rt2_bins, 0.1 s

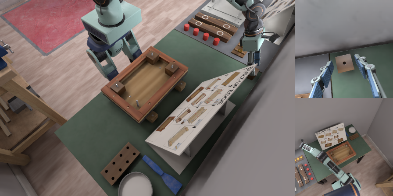R 765 251 66, 47 4 -88, 9 -100 0, 64. Base. Camera 734 -465 706, -35 34 -87, 75 66 -5

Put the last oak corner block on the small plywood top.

0 128 128 125 128 128 128 137 128 128 128
